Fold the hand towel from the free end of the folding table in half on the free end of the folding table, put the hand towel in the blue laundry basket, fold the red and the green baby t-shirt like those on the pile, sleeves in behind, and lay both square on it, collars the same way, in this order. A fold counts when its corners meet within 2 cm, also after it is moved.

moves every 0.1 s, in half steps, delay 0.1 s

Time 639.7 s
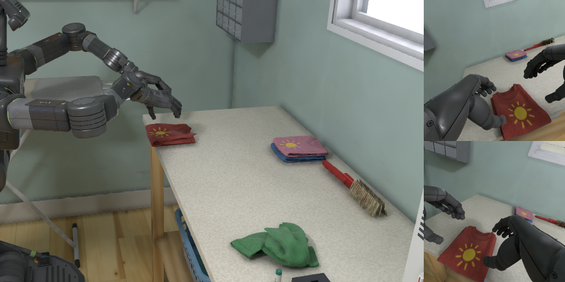C523 R457663680513587547592472527067t515506625i521588626m504588625r487588622l472590609e418627571 L449663708536587467408528473068t515495624i521412625m504412625r487412622l473411609e359620779

R431496482510498467500m500501500 L432498478510500467500e483526517
R443510486508498469500 L445508482510500467500e492538514
R460526489510500470500 L462524488508502469500e497550511
R469534492510500470500 L470534490508502469500e503558506
R470534493508500469500 L472536492508500469500e506562500
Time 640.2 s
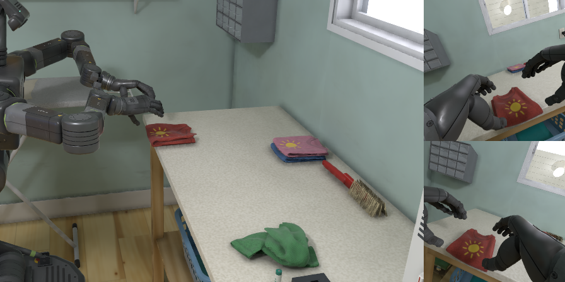C523 R446665676534577554582447524070t515504624i521589626m504589625r487589622l472591608e416635566 L438666705558577473418553476070t515496624i521411625m504411625r487410622l473411609e357628782

R469534492510500467500 L467534490508500469500e504560499
R469534492510500467500 L467532490510500467500e504560496
R469534492510500467500 L469534492510500467500e504562493
R472534495510500467500 L473536490510500467500e504562493
R489534497508500469500 L489534497508500469500e504554490
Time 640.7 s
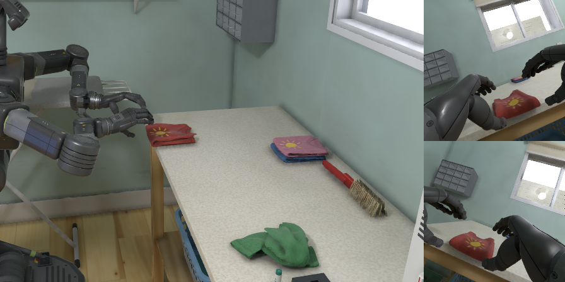C523 R438675674555558560561423518070t515504624i521589626m504589625r487589622l472591608e413654565 L430675702579558480439577482070t515496624i521411625m504411625r487410622l473411609e358646782

R504534501507500470500 L504534501507500470500e506546489
R513536504508498472500 L513536504508502472500
R513534504508498472500 L514536503508502472500
R513536504508500472500 L514536503508500472500
R514532506507500473500 L514532503507500473500
